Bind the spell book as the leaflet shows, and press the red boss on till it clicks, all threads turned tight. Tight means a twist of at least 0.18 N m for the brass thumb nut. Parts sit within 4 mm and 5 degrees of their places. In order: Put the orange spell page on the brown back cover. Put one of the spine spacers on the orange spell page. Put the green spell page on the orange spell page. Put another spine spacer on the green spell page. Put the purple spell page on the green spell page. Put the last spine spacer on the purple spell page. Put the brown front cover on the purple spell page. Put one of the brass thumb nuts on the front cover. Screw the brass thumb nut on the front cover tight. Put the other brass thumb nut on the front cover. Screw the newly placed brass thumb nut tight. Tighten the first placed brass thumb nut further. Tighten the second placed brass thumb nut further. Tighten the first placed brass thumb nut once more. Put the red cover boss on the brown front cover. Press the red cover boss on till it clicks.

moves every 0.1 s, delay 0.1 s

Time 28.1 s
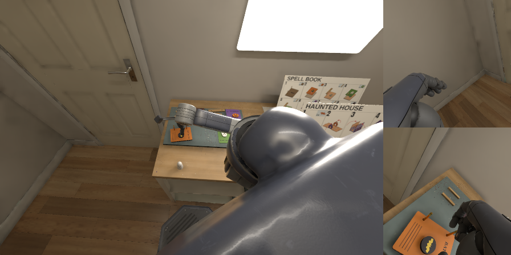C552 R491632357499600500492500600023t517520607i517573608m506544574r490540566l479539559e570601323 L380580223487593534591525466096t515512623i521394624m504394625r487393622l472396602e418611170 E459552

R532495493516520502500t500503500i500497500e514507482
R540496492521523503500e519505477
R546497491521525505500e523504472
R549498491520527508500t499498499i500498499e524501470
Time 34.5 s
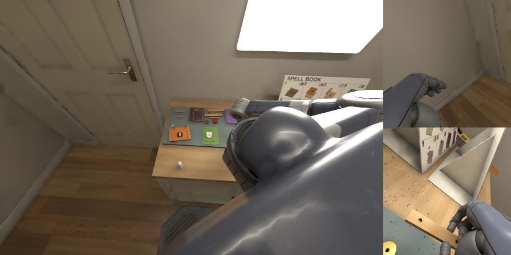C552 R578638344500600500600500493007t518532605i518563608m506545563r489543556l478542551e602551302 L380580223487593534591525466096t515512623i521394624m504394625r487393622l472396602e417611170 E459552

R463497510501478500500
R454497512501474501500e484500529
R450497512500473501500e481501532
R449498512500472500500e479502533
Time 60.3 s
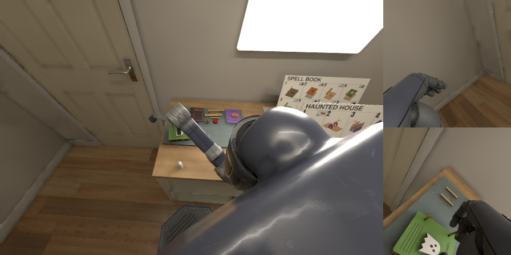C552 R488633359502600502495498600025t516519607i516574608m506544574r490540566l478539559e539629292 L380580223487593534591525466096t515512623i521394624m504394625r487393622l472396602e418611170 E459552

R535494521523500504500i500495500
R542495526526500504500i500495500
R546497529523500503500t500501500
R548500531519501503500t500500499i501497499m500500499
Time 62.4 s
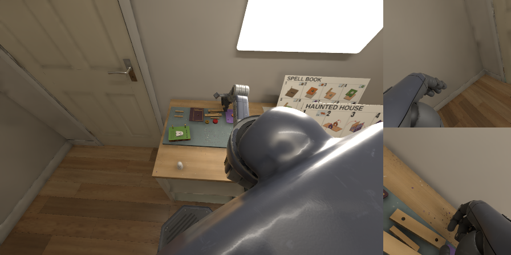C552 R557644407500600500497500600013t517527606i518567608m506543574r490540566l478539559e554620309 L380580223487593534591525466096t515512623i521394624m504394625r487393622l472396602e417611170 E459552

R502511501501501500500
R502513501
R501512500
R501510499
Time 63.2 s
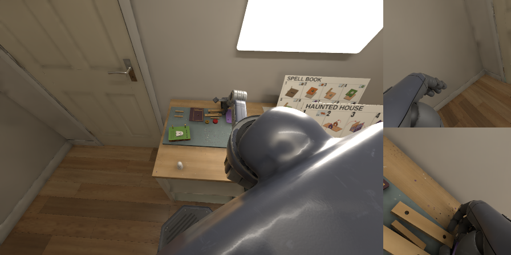C552 R557653408500600501498499600013t517527606i518567608m506543574r490540566l478539559e553621307 L380580223487593534591525466096t515512623i521394624m504394625r487393622l472396602e417611170 E459552

hold
R501501499t500504500i500496500
Ri500495500
Rt500504500
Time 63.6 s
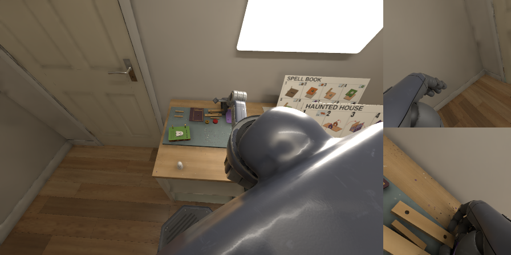C552 R557653408500600501498499600009t517529606i518565607m506543574r490540566l478539559e553621307 L380580223487593534591525466096t515512623i521394624m504394625r487393622l472396602e418611170 E459552

Rt500503500i500496500
Rt500499500i500500501
Rt500499499i500498499m500500499r500500499
Rt501502498i501496498m500500497r500500497l501500498
hold
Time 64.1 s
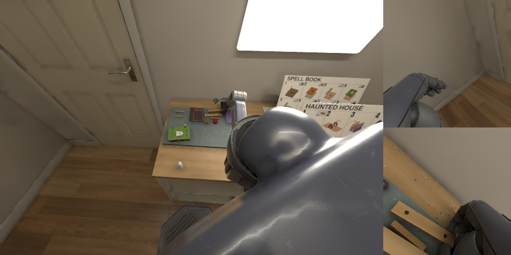C552 R557653408500600501498499600008t517530605i518563607m506543573r490540565l479539559e553621307 L380580223487593534591525466096t515512623i521394624m504394625r487393622l472396602e418611170 E459552

Rt501504499i501496499m500500497r500500497l501500497
Rm500500497r500500497
Rt499503499m500500497l500500498
Ri500495499m500500497r500500497l500500498
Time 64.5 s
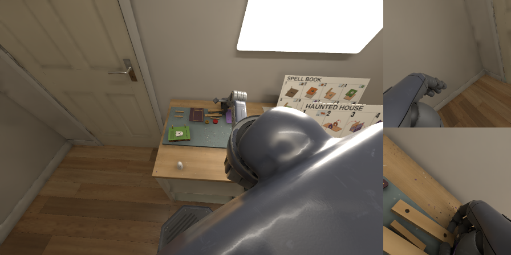C552 R557653408500600501498499600006t518531606i518562607m506543569r491540562l479540556e553621307 L380580223487593534591525466096t515512623i521394624m504394625r487393622l472396602e418611170 E459552

Rm500500497r500500497l500500498
hold
R501498500t500503499m500500497r500501497l500501498
R501496500
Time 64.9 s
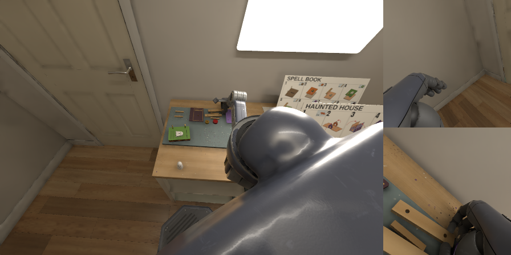C552 R557653408500600501498499600006t518531606i518562608m506543566r491540559l479540553e553621307 L380580223487593534591525466096t515512623i521394624m504394625r487393622l472396602e418611170 E459552

R501493500
R500489499m500501498r499501499l500501499
R500482499
R500475499
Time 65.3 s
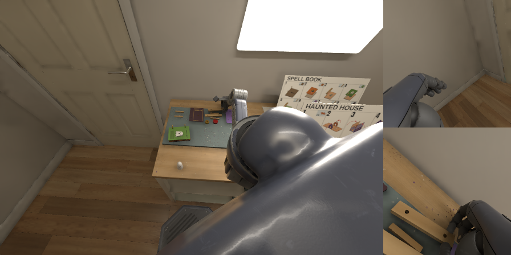C552 R557648408500600501498499600007t518531606i518562608m506544563r490541557l478541552e553621308 L380580223487593534591525466096t515512623i521394624m504394625r487393622l472396602e417611170 E459552

R500472499m500501499r500501499l500501499
R501473499
R501483499
hold
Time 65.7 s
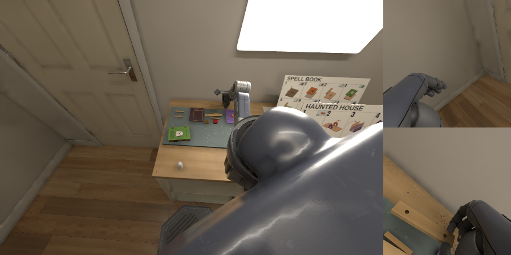C552 R557638408500600501498499600007t518531606i518562608m506545562r490542556l478542551e555618311 L380580223487593534591525466096t515512623i521394624m504394625r487393622l472396602e417611170 E459552

hold
hold
hold
R489497492e500503496
R476495483
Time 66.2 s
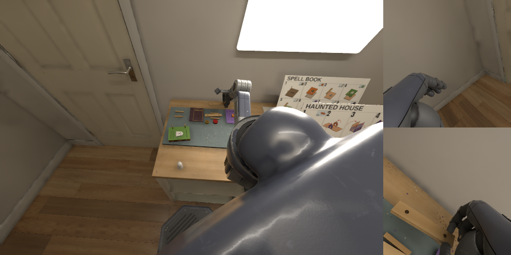C552 R555637406500600501498499600007t518531606i518562608m506545562r490542556l478542551e555619310 L380580223487593534591525466096t515512623i521394624m504394625r487393622l472396602e417611170 E459552

R466495475
R459495471
R456496469 L500500499
R455498469
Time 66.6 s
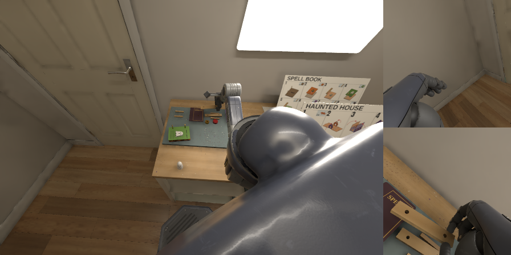C552 R538635395500600501498499600007t518531606i518562608m506545562r490542556l478542551e549624303 L380580223487593534591525466096t515512623i521394624m504394625r487393622l472396602e417611170 E459552

R456499470499499501500
R456500470
R456500469
R456501469500500501500e492505486
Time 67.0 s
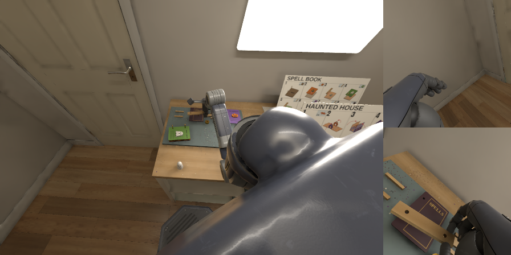C552 R518635382500600501498499600007t518531606i518562608m506545562r490542556l478542551e542628296 L380580223487593534591525466096t515512623i521394624m504394625r487393622l472396602e417611170 E459552

R456502469
R458502471
R466503476500499500500
R477504483
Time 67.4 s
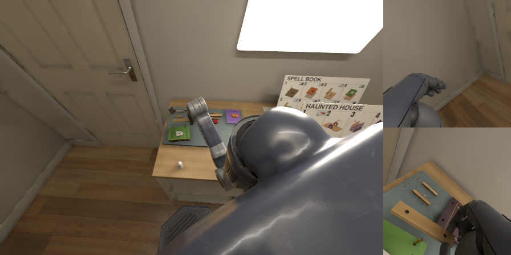C552 R500636371499600501497499600007t518531606i518562608m506545562r490542556l478542551e539629292 L380580223487593534591525466096t515512623i521394624m504394625r487393622l472396602e418611170 E459552

R488502491
R497500497
hold
hold
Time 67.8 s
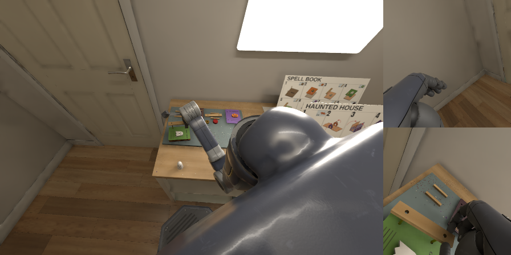C552 R496637368499600501497499600007t518531606i518562608m506545562r490542556l478542551e538630291 L380580223487593534591525466096t515512623i521394624m504394625r487393622l472396602e418611170 E459552

hold
hold
R502500501
hold
R501500500
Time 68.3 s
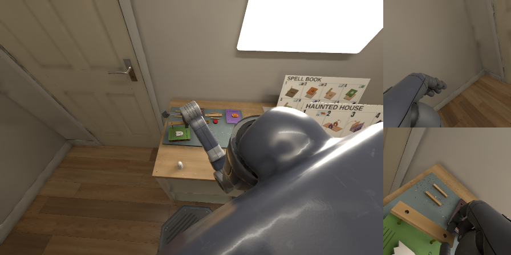C552 R497637369499600501497499600007t518531606i518562608m506545562r490542556l478542551e538630291 L380580223487593534591525466096t515512623i521394624m504394625r487393622l472396602e418611170 E459552

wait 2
R501502499500499501500
R501503499501499501500
R501503499
R500502499
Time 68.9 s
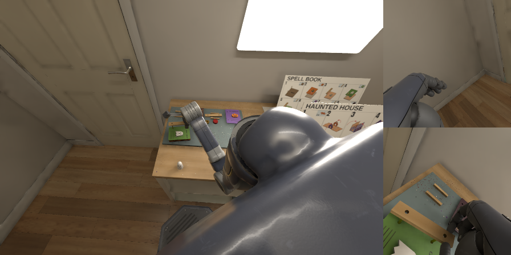C552 R497638369498600502496498600007t518531606i518562608m506545562r490542556l478542551e538630289 L380580223487593534591525466096t515512623i521394624m504394625r487393622l472396602e418611170 E459552

R501502499
R501502500
R501501500
R501501500
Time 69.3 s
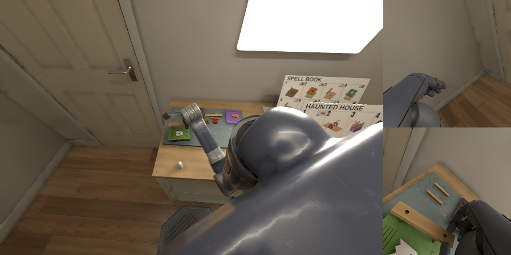C552 R497639369498600502496498600007t518531606i518562608m506545562r490542556l478542551e538630288 L380580223487593534591525466096t515512623i521394624m504394625r487393622l472396602e418611170 E459552

R501501500500499500500
R501501500500498500500
R501500499500500501500
R501500498500503501500
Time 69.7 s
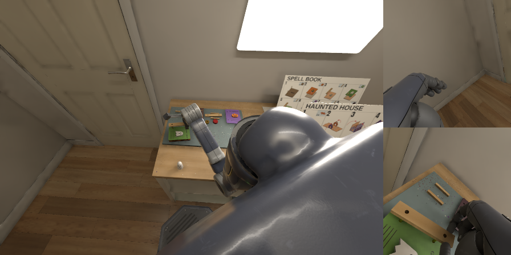C552 R496640369498600502495498600007t518531606i518562608m506545562r490542556l478542551e538630288 L380580223487593534591525466096t515512623i521394624m504394625r487393622l472396602e418611170 E459552

R501501499500502500500
R500502499500499500500
R500502500
R501503500
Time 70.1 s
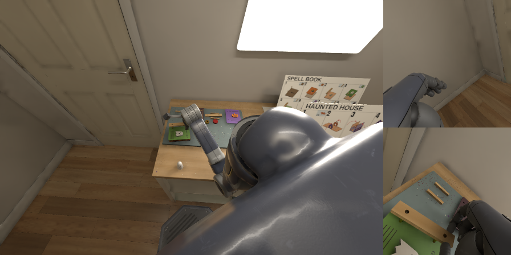C552 R496640369498600502496498600007t518531606i518562608m506545562r490542556l478542551e538630287 L380580223487593534591525466096t515512623i521394624m504394625r487393622l472396602e418611170 E459552

hold
hold
hold
R501504499
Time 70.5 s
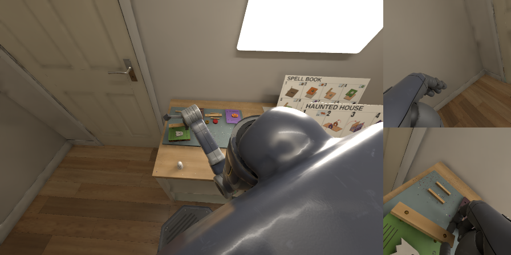C552 R496641369498600502496498600007t518531606i518562608m506545562r490542556l478542551e538630287 L380580223487593534591525466096t515512623i521394624m504394625r487393622l472396602e418611170 E459552

R501508499
R501510500t499503499i501495497r500501500
R501511500
R501508499
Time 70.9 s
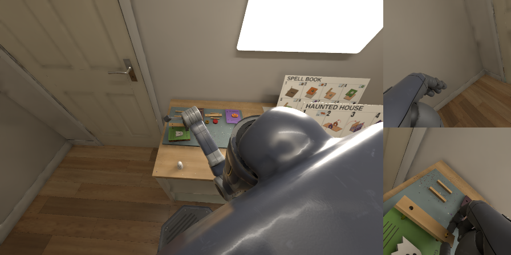C552 R496645369498600502496498600007t517531606i518562608m506545562r490542556l478542551e537631284 L380580223487593534591525466096t515512623i521394624m504394625r487393622l472396602e417611170 E459552

R501505500
hold
hold
hold
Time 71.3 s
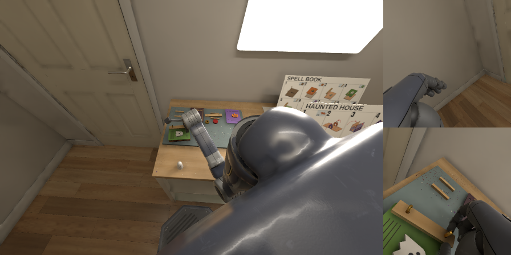C552 R497647369498600502496498600007t517531606i518562608m506545562r490543556l478542551e537631283 L380580223487593534591525466096t515512623i521394624m504394625r487393622l472396602e418611170 E459552

Rt500501499i501497499
Rt499500500i500499500
Rt500498500i500502500
Rt500496501i499503500
Rt500496500i500504499
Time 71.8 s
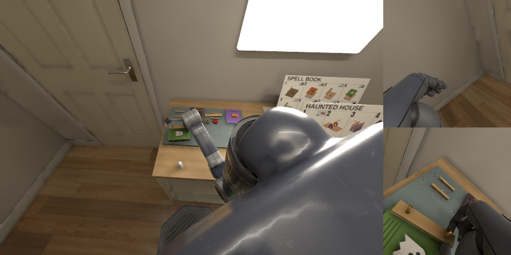C552 R497647369498600502496498600009t517530607i518563608m506545562r490543556l478542551e537631283 L380580223487593534591525466096t515512623i521394624m504394625r487393622l472396602e418611170 E459552

Rt500496500i500504500m500500501r500500501l500500501
Ri500503500m500499505r500499502l500499501
Rm500498507r500498506l500498505
Rm500498508r500499504l501498506
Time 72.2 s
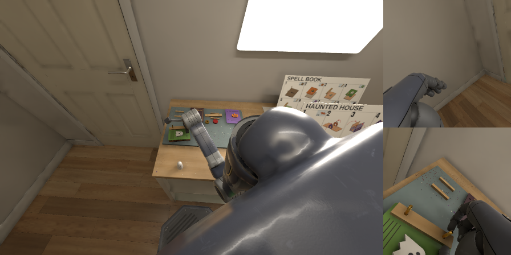C552 R497647369498600502496498600015t517525607i518568608m506544565r490542557l478542552e537631283 L380580223487593534591525466096t515512623i521394624m504394625r487393622l472396602e418611170 E459552

Rm500500506r500499503l500499504
Rm500500505r500498503l500500503
Rr500498504l500500502
Rr500499503
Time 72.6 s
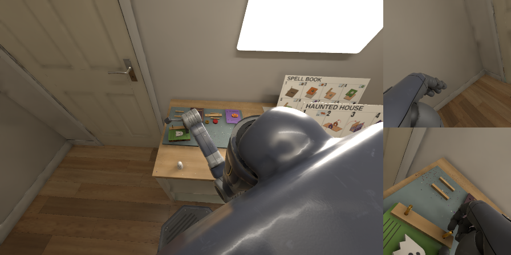C552 R497647369498600502496498600015t517525607i518568608m506543573r490540563l478540557e537631283 L380580223487593534591525466096t515512623i521394624m504394625r487393622l472396602e418611170 E459552

R501498499r500500502
R501494499r500501501
R500487499r500501501l500499501
R501479500
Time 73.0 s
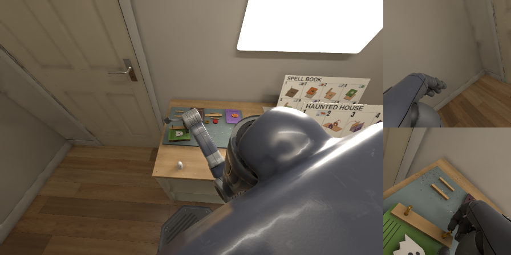C552 R497645369498600502496498600015t517525607i518568608m506543574r490540565l478540559e537631284 L380580223487593534591525466096t515512623i521394624m504394625r487393622l472396602e418611170 E459552

R501473500
R500472500l501500500
R501479500
R501490499
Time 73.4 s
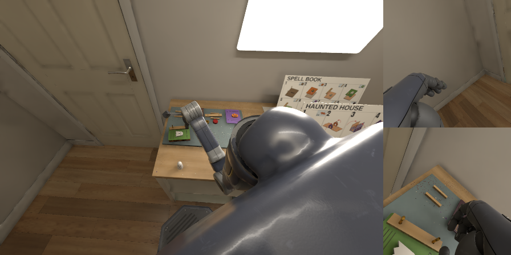C552 R496634369498600502496498600015t517525607i518568608m506543574r490540566l479539559e538629293 L380580223487593534591525466096t515512623i521394624m504394625r487393622l472396602e418611170 E459552

hold
hold
R501500500
R506498502503497499500t499493500i498508500
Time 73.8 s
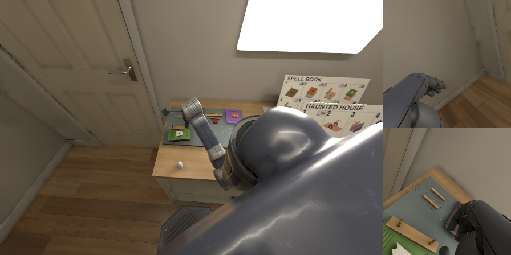C552 R496633368498600502496498600015t517525607i518568608m506543574r490540566l479539559e538629293 L380580223487593534591525466096t515512623i521394624m504394625r487393622l472396602e418611170 E459552

R516496504509491499500t498491500i498510500
R526495505516485499500
R535495506521481497500t500496500
R541496508522479495500
